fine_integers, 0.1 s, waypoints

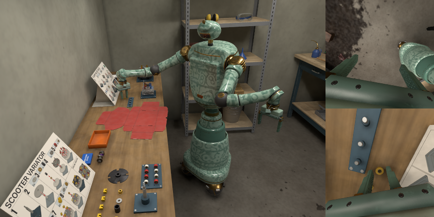R 534 -534 19, 1 1 -100, 100 -8 1, 34. L 154 573 83, 0 0 -100, 0 -100 0, 110. Base. Camera 1354 1135 832, -53 -72 -46, -79 61 -4
53367,-53420,1915,23076,21287,267,3356,15437,57327,8280,-31400,4,22,11000,0,0,0

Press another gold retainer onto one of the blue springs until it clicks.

53386,-53398,1600,23142,21147,213,0,15486,57348,8346,-31400,5,18,11000,-74,-22,-5
